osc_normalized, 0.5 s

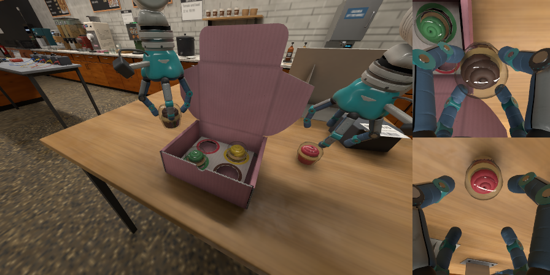R 467 -261 968, 25 5 -97, 55 81 19, 73, tips 0 -43 123, 43 0 123, 0 43 123, -43 0 123. L 472 127 1010, 1 0 -100, -39 92 0, 51, tips 0 32 123, 32 0 123, 0 -32 123, -32 0 123. Base. Head 5 36. Camera 164 8 1152, 81 7 -58, 9 -100 0

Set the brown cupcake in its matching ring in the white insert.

[0.000, 0.000, 0.000, 0.000, 0.000, 0.000, -0.17, 0.000, 0.000, 0.000, 0.000, 0.000, 0.000, 0.000, 0.000, 0.000, 0.000, 0.000, 0.000, -0.324, -0.595, -0.024, 0.003, -0.006, -0.026, 0.43, 0.000, 0.000, 0.000, 0.000, 0.000, 0.000, 0.000, 0.000, 0.000, 0.000, 0.000, 0.000, 0.000, 0.000, 0.000, 0.000, 0.000]
